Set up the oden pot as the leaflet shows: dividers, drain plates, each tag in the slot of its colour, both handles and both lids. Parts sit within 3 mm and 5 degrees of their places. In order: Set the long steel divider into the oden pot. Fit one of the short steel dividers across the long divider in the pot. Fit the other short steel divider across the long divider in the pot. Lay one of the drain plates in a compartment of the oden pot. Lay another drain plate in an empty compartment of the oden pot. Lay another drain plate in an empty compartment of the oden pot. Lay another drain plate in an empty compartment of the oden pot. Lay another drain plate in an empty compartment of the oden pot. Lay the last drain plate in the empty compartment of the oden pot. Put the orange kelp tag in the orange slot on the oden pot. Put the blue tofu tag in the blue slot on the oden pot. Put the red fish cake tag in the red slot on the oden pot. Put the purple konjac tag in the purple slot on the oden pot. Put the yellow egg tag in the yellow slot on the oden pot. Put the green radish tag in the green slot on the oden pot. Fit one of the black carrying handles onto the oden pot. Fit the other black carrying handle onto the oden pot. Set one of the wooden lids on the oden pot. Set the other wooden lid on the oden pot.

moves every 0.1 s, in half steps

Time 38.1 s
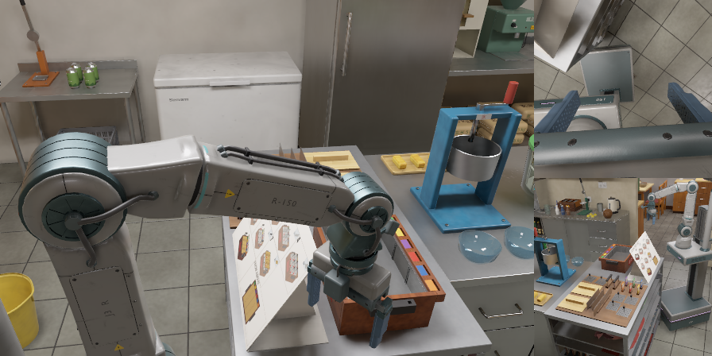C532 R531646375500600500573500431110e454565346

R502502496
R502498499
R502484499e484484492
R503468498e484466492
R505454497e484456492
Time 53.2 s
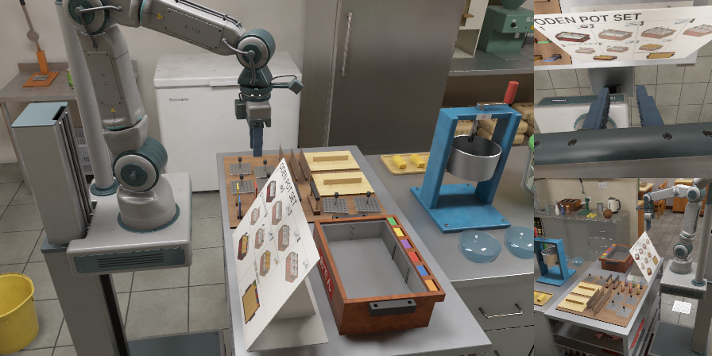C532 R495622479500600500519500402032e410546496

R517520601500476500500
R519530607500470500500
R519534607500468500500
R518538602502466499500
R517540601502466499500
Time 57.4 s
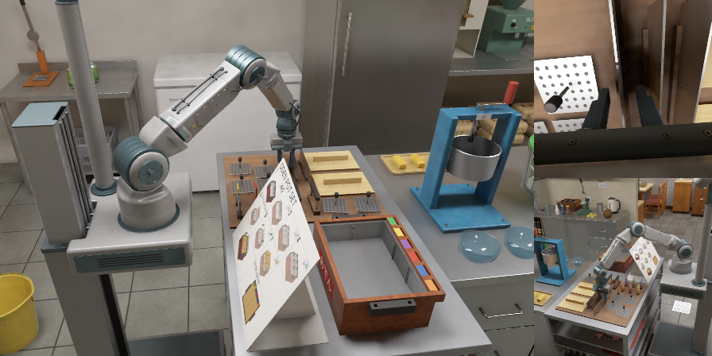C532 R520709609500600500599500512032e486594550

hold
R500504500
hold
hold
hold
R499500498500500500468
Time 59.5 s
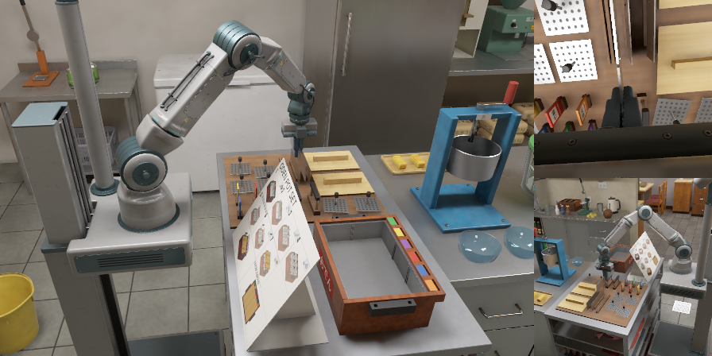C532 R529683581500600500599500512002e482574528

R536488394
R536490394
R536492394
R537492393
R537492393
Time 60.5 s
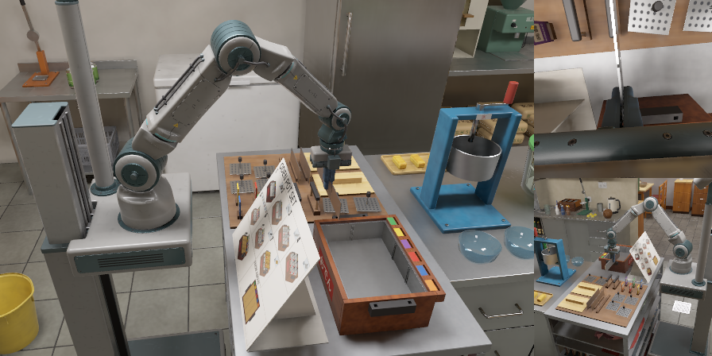C532 R548679525500600501599500512002e483567498

R536492394
R536492394
R535492393
R536492394
R537494393
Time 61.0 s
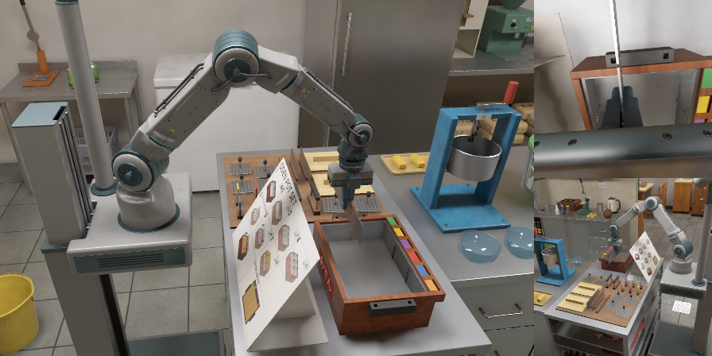C532 R557677497500600501599500512002e484569485

R537496393
R536498394
R534500398
R530506410
R526514426
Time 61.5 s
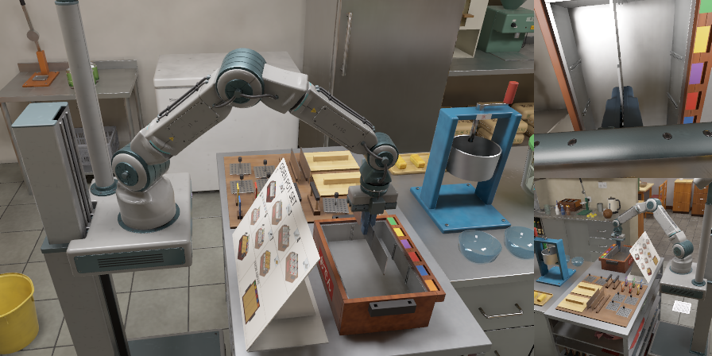C532 R565678472500600501599500512002e488576473

R518518449
R509518474
R503514493
R502508499497500500500
hold
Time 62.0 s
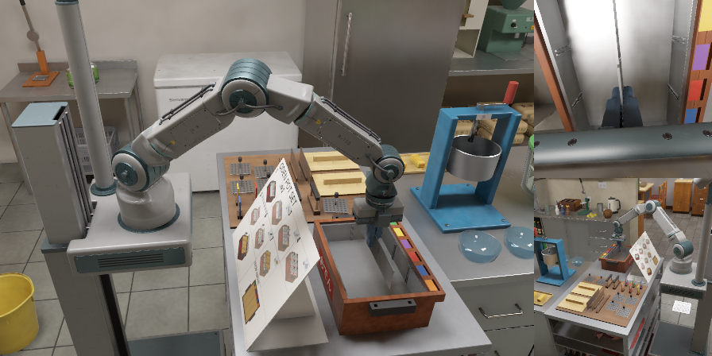C532 R567683466500600500599500512002e490580470

R499500498500500500500
hold
hold
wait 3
R500502500
R498506501
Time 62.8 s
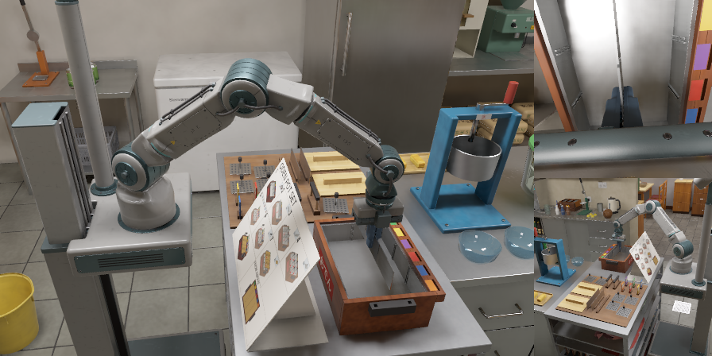C532 R567683466500600500599500512002e490580470

R500508503503500500500
R498510504
R500510503503500500500
R498510504503500500500
R500508503
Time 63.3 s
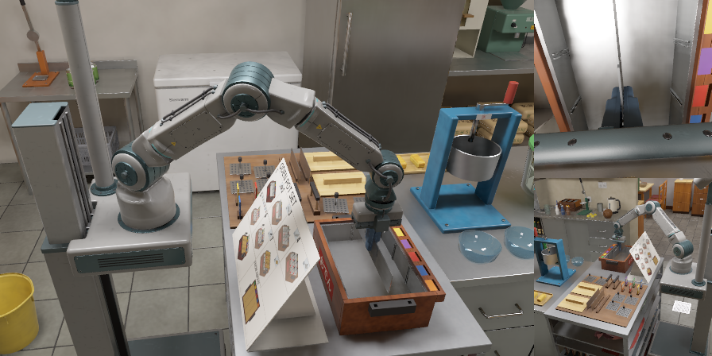C532 R567686467500600502599500512002e491582469

R498508501
R500506500
R499504498
R500502497
R499504498497500500500
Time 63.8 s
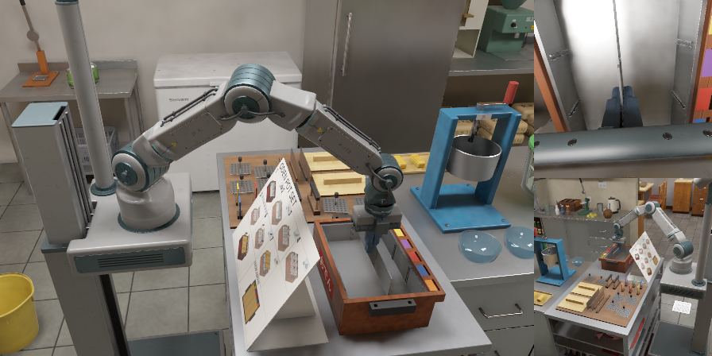C532 R567688467499600503599500512002e492583468

R500506500496500501500
R500506500
R500506500
R501502502
R500500500
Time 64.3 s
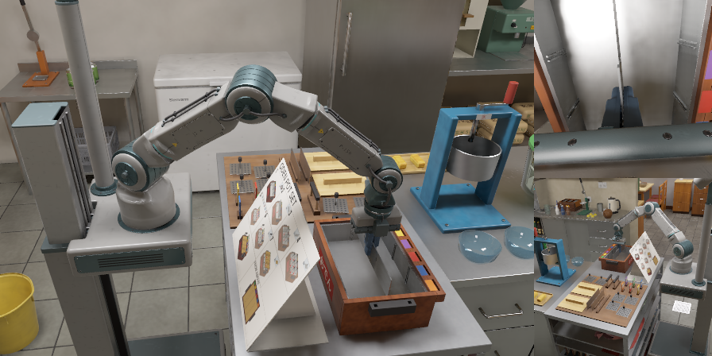C532 R567689467499600501599501512002e493583469

R497500500
hold
R498502501
R500502500
hold
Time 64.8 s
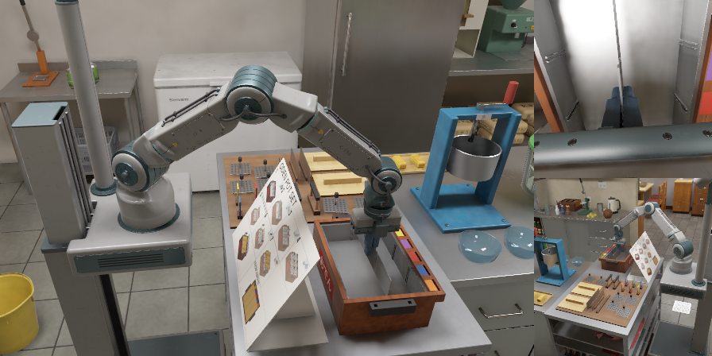C532 R567690467499600501599501512002e493584469

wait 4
R498498501
hold
hold
R498496501
hold
R498500501
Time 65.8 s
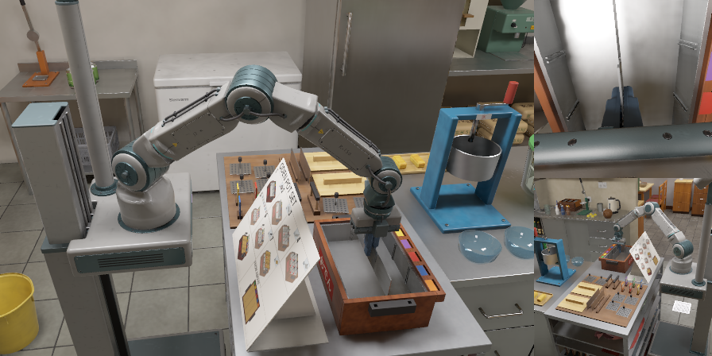C532 R567690467499600501599501512002e493583469

R500512500
R500524500
R500534500
R498536501
R498536501
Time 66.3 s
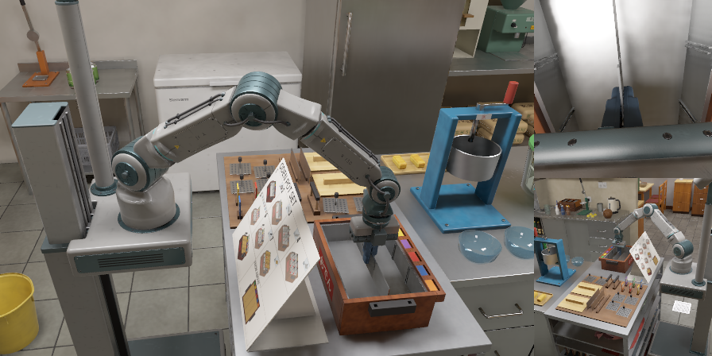C532 R567698467499600501599501512002e495587469

R498532501
R500526500
R498518501
R500508500
R500502500
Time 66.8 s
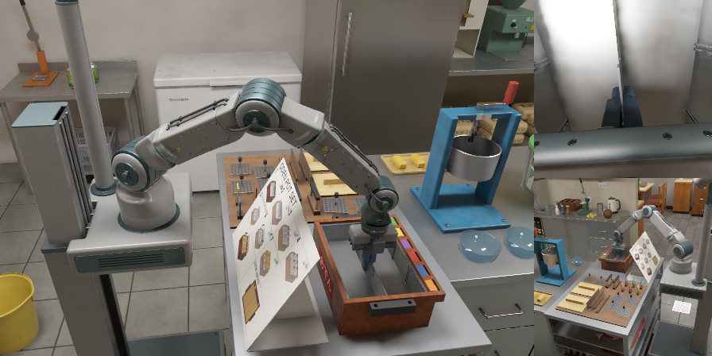C532 R566703467499600501599501512002e497590468

R498500501
R498500501499500498500
hold
hold
R500498500500500500500
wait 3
R500500500500500500530
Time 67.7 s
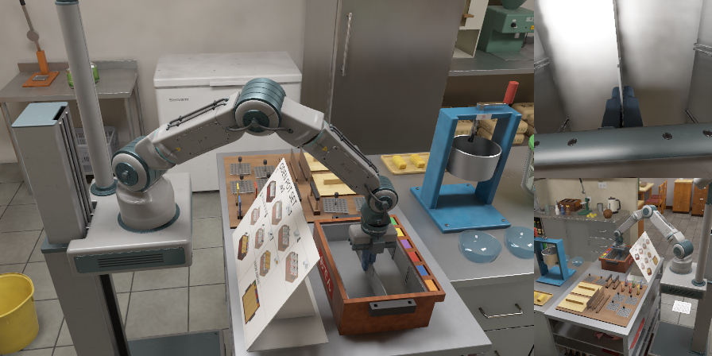C532 R567703467500600501599500512002e497590468

hold
hold
hold
R500498500
R498484501
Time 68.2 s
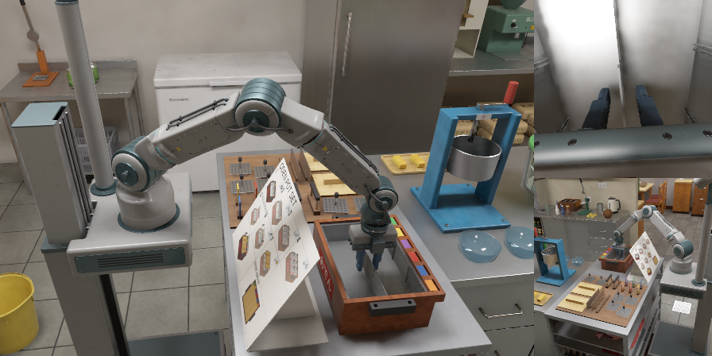C532 R567703467500600501599500512032e497590468

R498464501
R498446501
R498440504
R495446521
R487458544
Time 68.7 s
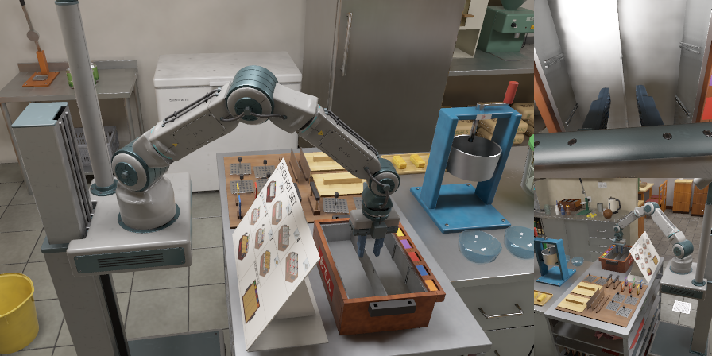C532 R566691469500600501599500512032e492583470

R480470573
R474480592
R470488604
R469494605
R470496607
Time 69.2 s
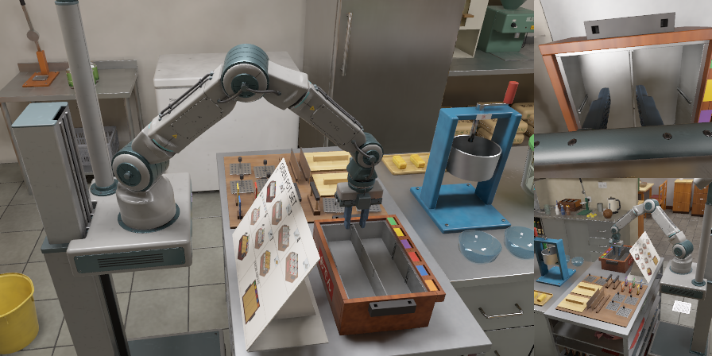C532 R560686492500600501599500512032e489575481

R469498605
R470498607
R472500606500500500500
R472500606
R469500605
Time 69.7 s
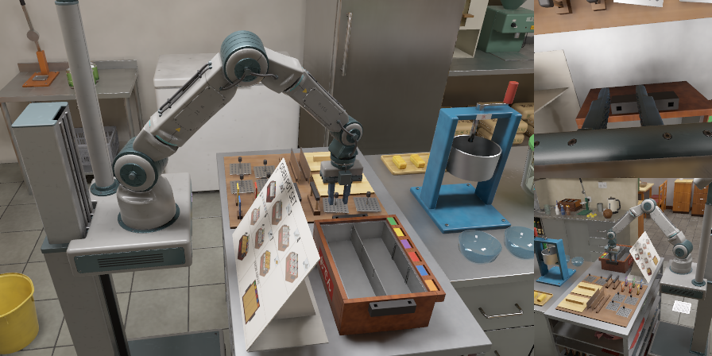C532 R552685520500600500599500512032e488572495

R469500605
R470498607
R470498607
R470500607
R469500605
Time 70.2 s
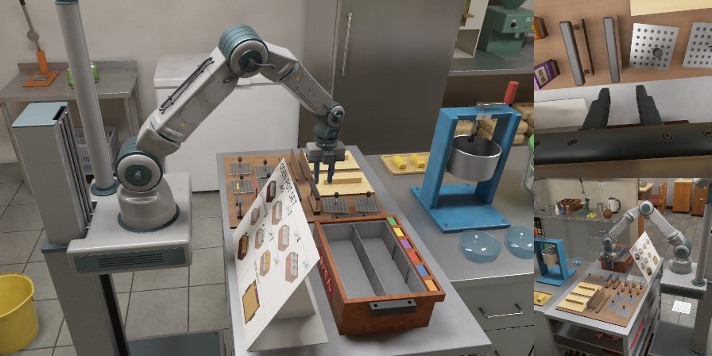C532 R545685547500600500599500512032e487572509

R469500605
R472498606
R472500606
R469502605
R469504605
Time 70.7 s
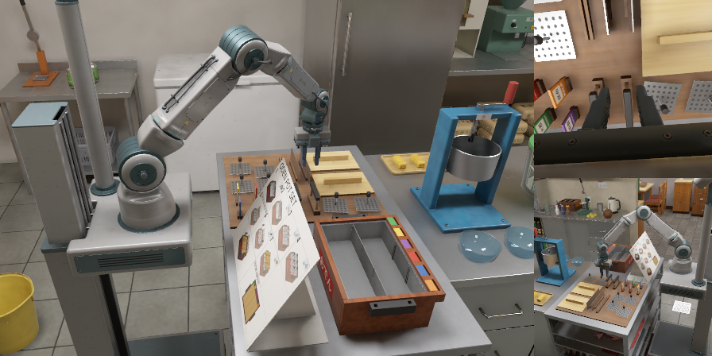C532 R538685572500600500599500512032e486576524

R469506602
R473510597
R477516582
R483520566
R488524542
